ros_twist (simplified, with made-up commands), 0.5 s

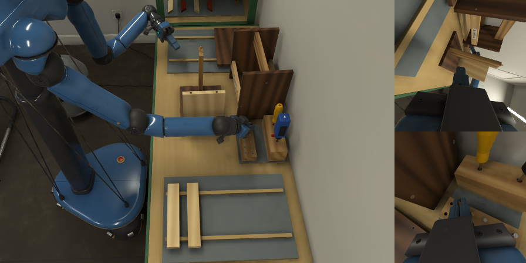R 775 -112 63, 62 45 -64, 59 -81 1, 6. L 458 319 144, 59 -73 -35, 22 -27 94, 0. Base. Camera 526 -1026 1278, 1 59 -80, 100 -2 0

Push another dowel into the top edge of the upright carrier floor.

right_twist: {linear: {x: 0.001, y: -0.011, z: 0.091}, angular: {x: 0.03, y: 0.04, z: -0.05}}
right_gripper: {position: 0.000}
left_twist: {linear: {x: 0.000, y: 0.000, z: 0.000}, angular: {x: 0.00, y: 0.00, z: 0.00}}
left_gripper: {position: 0.000}
cmd_vel: {linear: {x: 0.000, y: 0.000}, angular: {z: 0.000}}
